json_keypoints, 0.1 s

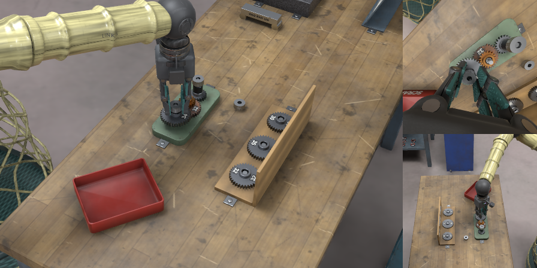R 737 83 84, 0 0 -100, 81 59 0, 26. Base. Camera 1271 -795 1042, -33 61 -72, 87 49 2
{"arm": {"points": [736.6, 82.2, 204.1, 718.4, 69.0, 84.0, 755.6, 96.2, 84.2]}, "base": [0.0, 0.0, 0.000]}

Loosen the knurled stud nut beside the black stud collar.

{"arm": {"points": [737.2, 81.1, 203.9, 732.9, 71.2, 83.9, 741.8, 89.1, 83.8]}, "base": [0.1, 0.0, 0.000]}
